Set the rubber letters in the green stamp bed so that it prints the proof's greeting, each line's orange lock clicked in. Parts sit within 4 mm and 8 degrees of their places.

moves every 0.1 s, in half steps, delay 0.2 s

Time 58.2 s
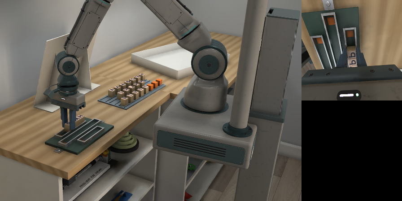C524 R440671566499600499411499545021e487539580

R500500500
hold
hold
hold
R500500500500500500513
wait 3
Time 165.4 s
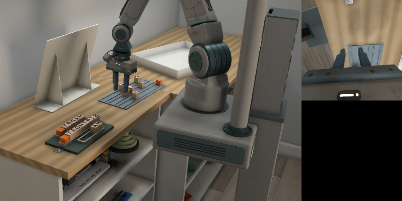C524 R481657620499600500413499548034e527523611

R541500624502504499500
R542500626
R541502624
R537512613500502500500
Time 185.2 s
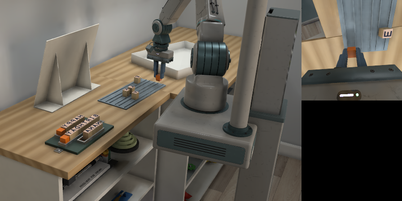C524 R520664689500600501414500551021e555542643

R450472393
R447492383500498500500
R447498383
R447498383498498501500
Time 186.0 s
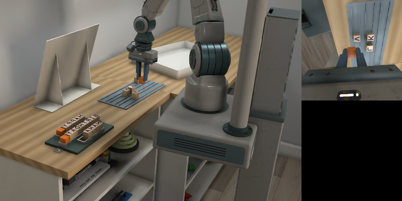C524 R500655645499600501413499550021e543523620

R447500383
R447500383497498500500
R445500384
R445500384498498501500
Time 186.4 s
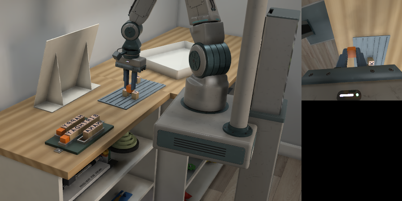C524 R488655620499600501413499549021e533520610

R445500384500498500500
R445500384500496500500
R445502384
R447502383
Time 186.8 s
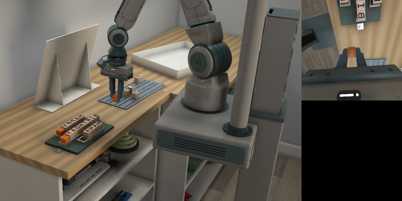C524 R477655596499600501412499547021e522520600

R447500383498498501500
R445500384
R445504387
R451514398
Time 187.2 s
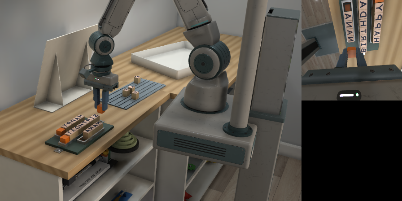C524 R465655571499600500411499546021e512522589

R461522415500498500500
R475528445
R487530472
R495520491
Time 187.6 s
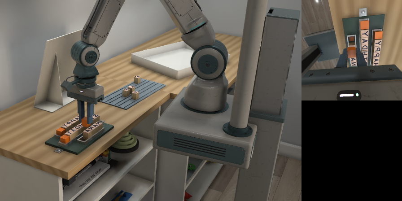C524 R456658551499600500411499545021e501528579

R497508497
hold
hold
R498510501501500502500
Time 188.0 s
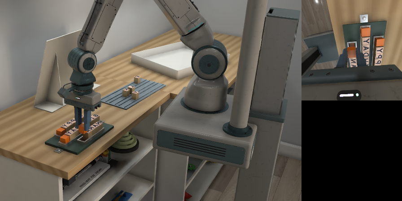C524 R455662548499600500411499545021e496531576

R500520503
R501526504500502503500
R502528506
R504526505
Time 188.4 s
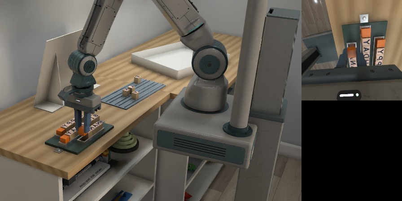C524 R454664549498600501411498545021e495532575

R503522503
R501520502
R501520502
R503520503
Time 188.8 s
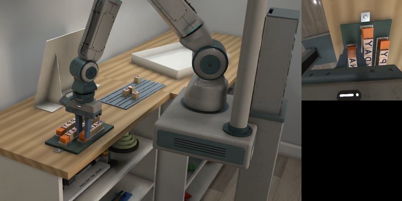C524 R455670549497600500411497546021e492534574

R504522505502500499500
R504524505
hold
hold
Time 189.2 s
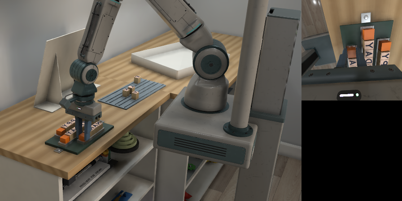C524 R454671549497600500411497545021e490535573

R504514505
R504506505
R504500505
R504498505
R504496505
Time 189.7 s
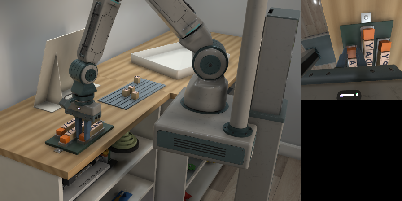C524 R454671549497600500411498545021e491535573

hold
hold
R501498502500500500500
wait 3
R500500500
hold
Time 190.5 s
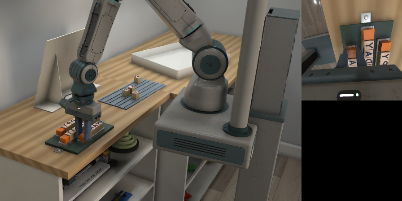C524 R454671549497600500411498545021e491535573

hold
hold
R500500500500500500513
hold
hold
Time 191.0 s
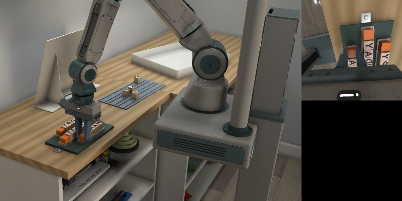C524 R454671549498600500411498545021e490536574

R500500500500500503500
R501492502
R503466503501500502500
R502436506
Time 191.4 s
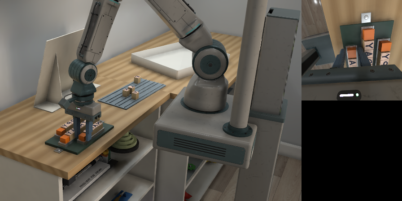C524 R454671549498600500411498545034e491536574

R502406512
R501390523
R501390546
R502404568499500498540
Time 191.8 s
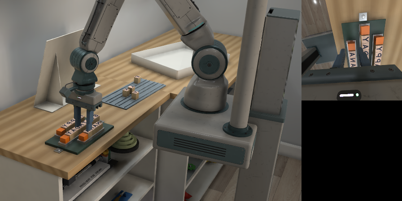C524 R455659550497600501411497545034e499528577

R501434582499500498540
R501464582500500497540
R501486567502500499536
R500496547500500500500
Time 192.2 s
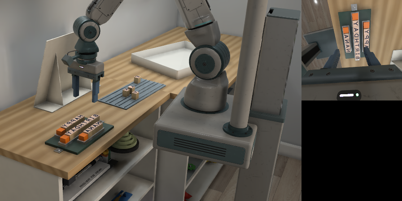C524 R455639563497600500411497545074e516519584

R502500524
hold
R500500500
hold
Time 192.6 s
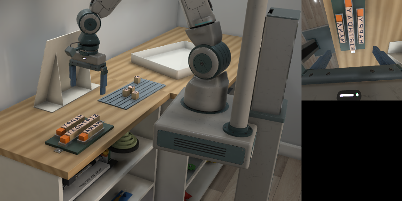C524 R456637573497600500411498545110e519518588

hold
hold
hold
hold
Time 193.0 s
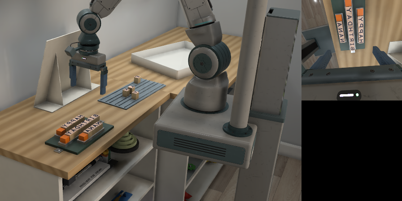C524 R456637574497600500411498545110e519518588

hold
hold
hold
hold
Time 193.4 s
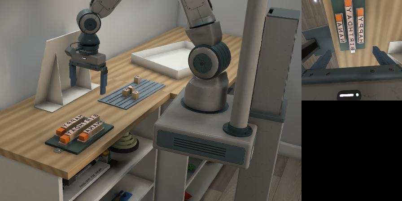C524 R456637573497600500411497545110e519518588

hold
hold
hold
hold
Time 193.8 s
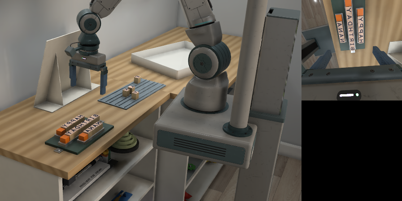C524 R456637573497600500411497545110e519518588

done
